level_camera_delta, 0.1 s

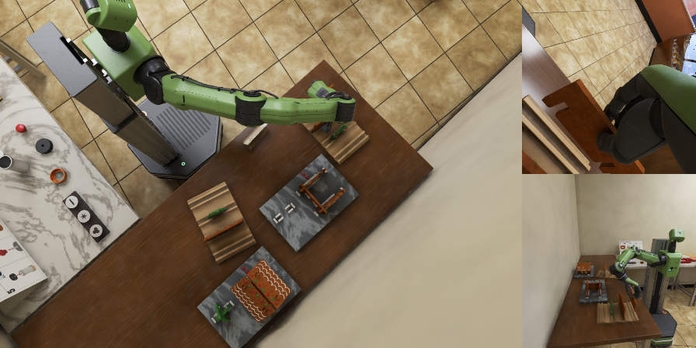R 214 1274 481, 24 94 26, -74 0 67, 3, tips 18 43 122, 22 62 123, 5 59 121, -12 70 122. Base. Camera 1397, 0 99 16, 100 0 0

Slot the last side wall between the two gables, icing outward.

R494452490508507502497t500513495i499493498m500494498r500501500 B500500500
